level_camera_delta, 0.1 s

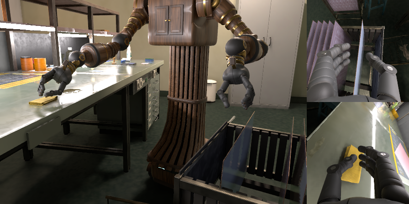R -435 202 959, -35 51 -79, -78 -62 -6, 3, tips 0 -11 145, 23 9 146, 0 9 146, -23 9 146. L 284 204 807, -13 78 -61, -87 20 44, 40, tips 0 29 145, 23 -28 147, 0 -28 147, -23 -28 147. Camera 1045, 0 24 97, 100 -1 0

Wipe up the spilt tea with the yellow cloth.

R500506500t500500500i500500500m500500500r500500500 L500500500500500500501t500499500i500500500m500500500r500500500
